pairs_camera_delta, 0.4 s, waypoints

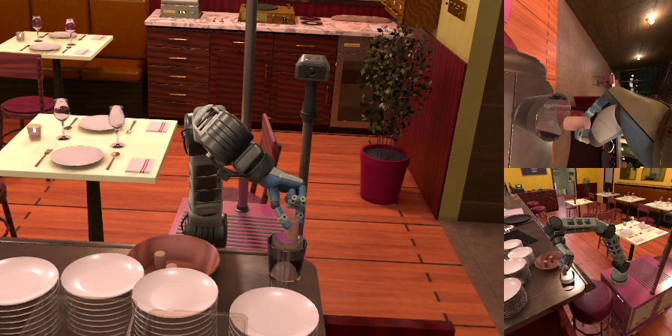R 83 106 1242, 28 96 -10, 82 -18 54, 10, tips 12 22 105, 13 51 106, 5 38 53, -8 35 47, -19 36 43. Camera 727, 5 -92 -40

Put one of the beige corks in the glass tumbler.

position x=+2 y=+37 z=+16 rotation rx=+1.6 ry=-10.2 rz=-5.7 grip=-10 thumb thumb_x=+1 thumb_y=+14 thumb_z=-4 index index_x=+2 index_y=-13 index_z=-4 middle middle_x=+0 middle_y=+0 middle_z=+0 ring ring_x=+0 ring_y=+0 ring_z=+0 little little_x=+0 little_y=+0 little_z=+0
